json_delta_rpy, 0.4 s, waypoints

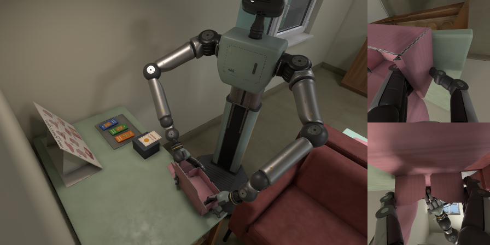R 547 -19 824, 35 75 -57, -91 41 -1, 126, tips 0 -81 142, 23 78 145, 0 79 145, -23 78 144. L 636 153 806, 16 -52 -84, 52 77 -38, 3, tips 0 9 141, 23 -12 146, 0 -12 146, -23 -12 146. Base. Camera 1218 288 1824, -66 -37 -65, -53 84 7

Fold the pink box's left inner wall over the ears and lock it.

{"right": {"position": {"x": 0.0, "y": 0.5, "z": -0.2}, "rotation": {"roll": 0.0, "pitch": 0.0, "yaw": 0.4}, "thumb": {"thumb_x": 0.0, "thumb_y": 2.8, "thumb_z": 1.8}, "index": {"index_x": 0.0, "index_y": -0.4, "index_z": 0.4}, "middle": {"middle_x": 0.0, "middle_y": -0.4, "middle_z": 0.2}, "ring": {"ring_x": 0.0, "ring_y": -0.2, "ring_z": 0.5}}, "left": {"position": {"x": -1.2, "y": -1.0, "z": -0.8}, "rotation": {"roll": -4.0, "pitch": -5.4, "yaw": -0.3}, "grip": 0.00, "thumb": {"thumb_x": 0.0, "thumb_y": -16.0, "thumb_z": -7.0}, "index": {"index_x": 0.0, "index_y": 13.5, "index_z": -6.0}, "middle": {"middle_x": 0.0, "middle_y": 16.0, "middle_z": -7.0}, "ring": {"ring_x": 0.0, "ring_y": 15.9, "ring_z": -8.0}}, "base": {"forward": -0.1, "left": 0.2, "turn_left": 0.0}}
